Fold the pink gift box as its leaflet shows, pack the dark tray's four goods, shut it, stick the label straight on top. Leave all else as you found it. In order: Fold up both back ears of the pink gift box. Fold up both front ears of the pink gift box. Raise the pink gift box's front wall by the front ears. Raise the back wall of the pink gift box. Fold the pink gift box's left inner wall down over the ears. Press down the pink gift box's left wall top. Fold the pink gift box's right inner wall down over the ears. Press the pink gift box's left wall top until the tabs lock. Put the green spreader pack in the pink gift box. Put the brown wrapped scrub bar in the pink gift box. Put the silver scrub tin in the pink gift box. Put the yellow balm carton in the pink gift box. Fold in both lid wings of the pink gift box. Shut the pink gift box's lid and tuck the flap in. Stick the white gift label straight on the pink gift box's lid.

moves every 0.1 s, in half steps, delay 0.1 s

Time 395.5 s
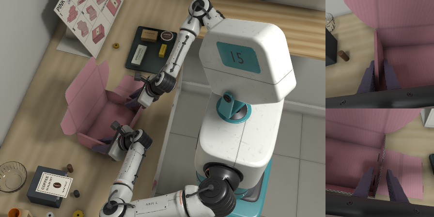C558 R476883499447582522537500593036e545799546 L445884450428563529537500593020e476824360

R496512502e498504499 L488492506509500521500
hold
hold
hold
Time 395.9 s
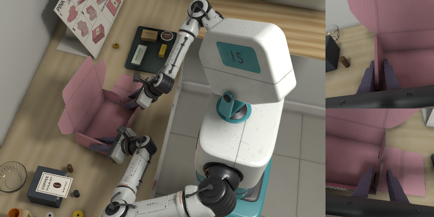C558 R475884499447582521537500593036e545800546 L443883451422555531537500593020e477826360

R486500505500502500500 L500504500
R474500508500504500500 L500508500
R470500508500504500500 L500510500
R470500508500504500500 L500510500
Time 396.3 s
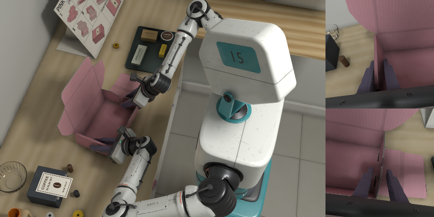C558 R472884501448582523539500592036e544800545 L443884451422555531537500593020e477826360

R469498509500504500500 L500510500
R473498510500504500500 L500510500
R484500506
hold
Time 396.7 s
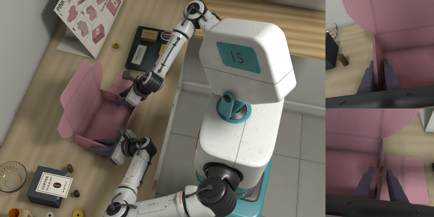C558 R465884503448582524542500591036e541800543 L443886451422555531537500593020e477827360

hold
hold
hold
R495500504500494500494
R490502507500490500500
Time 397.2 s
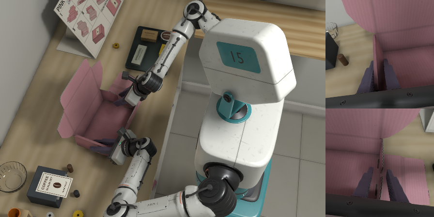C558 R465884502448582524541500591036e541800543 L443886451422555531537500593020e477827360

R493500507500492500500
Re500494500
hold
R498500499499500502494
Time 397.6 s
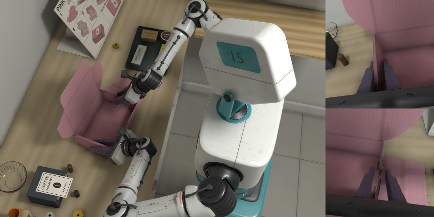C558 R464884504447582521537500593030e542799544 L443886451422555531537500593020e478827360

hold
R500500500500500500494
hold
R500500500500500500494
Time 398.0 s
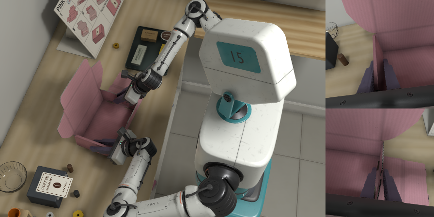C558 R464884504447582521537500593018e542799544 L443886451422555531537500593020e478827360

hold
R500500500500500500496
hold
R500500500500500500497
